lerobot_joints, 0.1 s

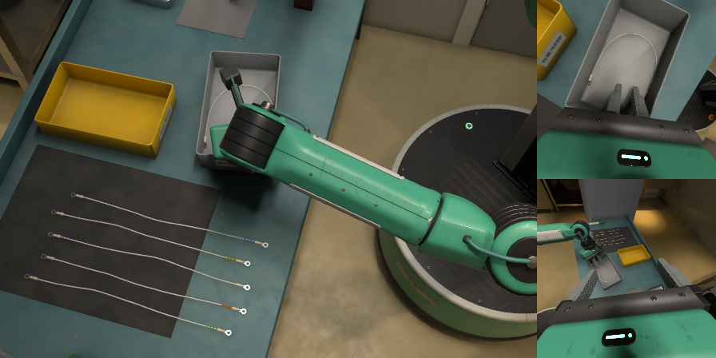R joints 19 59 50 144 -94 109 6, 368 -428 381, 85 11 -52, 31 -89 32, 110. L joints 64 -14 -68 57 -103 81 -57, 551 -277 26, -24 -44 -87, -87 49 -1, 18. Torso joints 572. Camera 845 173 975, -26 -35 -90, -78 62 -1
{"right_j1.pos": 19.1, "right_j2.pos": 59.4, "right_j3.pos": 50.2, "right_j4.pos": 143.7, "right_j5.pos": -93.6, "right_j6.pos": 108.9, "right_j7.pos": 5.8, "right_grip.pos": 100, "left_j1.pos": 63.8, "left_j2.pos": -13.7, "left_j3.pos": -67.6, "left_j4.pos": 57.4, "left_j5.pos": -102.6, "left_j6.pos": 80.8, "left_j7.pos": -56.8, "left_grip.pos": 16, "t1.pos": 572.3}

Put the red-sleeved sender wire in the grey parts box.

{"right_j1.pos": 19.1, "right_j2.pos": 59.4, "right_j3.pos": 50.2, "right_j4.pos": 143.7, "right_j5.pos": -93.6, "right_j6.pos": 108.9, "right_j7.pos": 5.8, "right_grip.pos": 100, "left_j1.pos": 63.8, "left_j2.pos": -13.7, "left_j3.pos": -67.6, "left_j4.pos": 57.4, "left_j5.pos": -102.6, "left_j6.pos": 80.8, "left_j7.pos": -56.8, "left_grip.pos": 16, "t1.pos": 572.3}
